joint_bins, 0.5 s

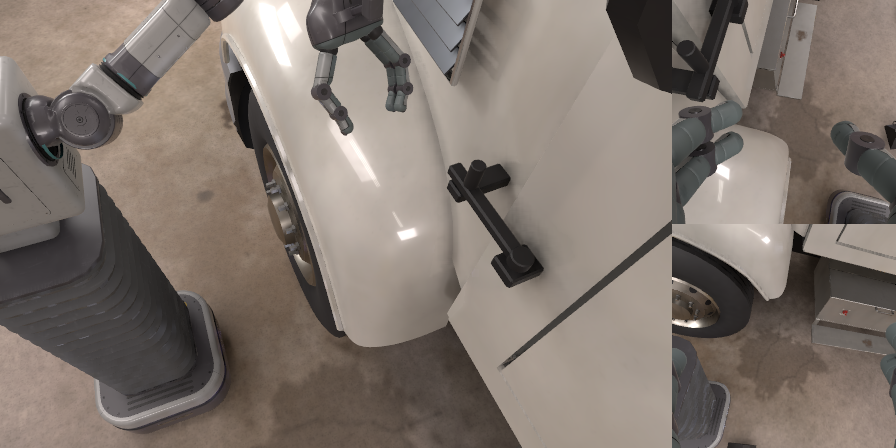R joints 95 39 -27 116 123 -92 81, 331 -64 1663, 7 79 -61, 95 13 27, 126, tips 0 -75 146, 12 74 147, -12 74 147. L joints 42 123 -16 77 -63 86 -102, 345 670 1627, 61 14 -78, 18 -98 -3, 58, tips 0 40 146, 12 -35 147, -12 -35 147. Torso joints 467. Camera 737 471 2038, -50 20 -84, 35 94 1

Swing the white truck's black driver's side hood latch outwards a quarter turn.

128 128 128 128 128 128 128 255 128 128 128 128 128 128 128 128 128 85 126 131 102 99 96 127 91 128 127 128 128 127 128 128 127 128 128
